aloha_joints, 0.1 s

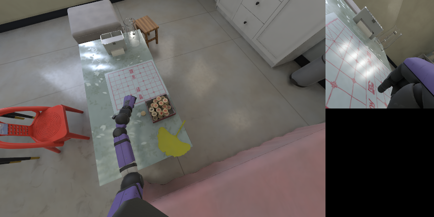R joints -52 10 82 26 -32 -14, 449 396 65, 41 5 -91, 74 56 37, 28, tips 15 15 122, 15 80 123, 6 36 87, -8 31 78, -18 33 70. Torso joints 18. Base. Camera 249 26 815, 32 17 -93, 47 -88 0
[-0.903, 0.171, 1.427, 0.459, -0.551, -0.238, 0.30, 0.015, 0.015, 0.122, 0.015, 0.080, 0.123, 0.006, 0.036, 0.087, -0.008, 0.031, 0.078, -0.018, 0.033, 0.070, 0.018, 0.000, 0.000, 0.000]

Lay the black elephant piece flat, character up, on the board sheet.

[-0.930, 0.156, 1.448, 0.554, -0.572, -0.114, 0.30, 0.015, 0.015, 0.122, 0.015, 0.080, 0.123, 0.006, 0.037, 0.087, -0.009, 0.031, 0.078, -0.018, 0.032, 0.071, 0.018, 0.000, 0.000, 0.000]
